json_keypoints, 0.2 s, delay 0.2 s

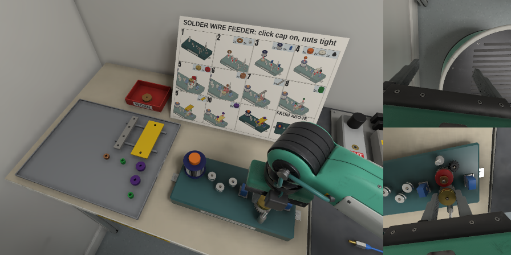R 458 -293 934, 0 0 -100, -10 -100 0, 34. L 185 246 433, 16 -1 -99, -20 -98 -2, 110. Camera 262 -185 1434, 58 16 -80, 22 -97 -3
{"right": {"points": [457.6, -293.2, 1054.5, 460.5, -265.9, 934.6, 455.2, -319.5, 934.4]}, "left": {"points": [166.1, 247.3, 551.3, 171.8, 182.5, 431.2, 197.7, 309.9, 434.2]}}

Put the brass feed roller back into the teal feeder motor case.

{"right": {"points": [456.9, -292.7, 1045.4, 459.4, -270.5, 925.5, 455.0, -314.4, 925.4]}, "left": {"points": [165.9, 247.3, 551.4, 171.6, 182.6, 431.4, 197.6, 309.9, 434.3]}}
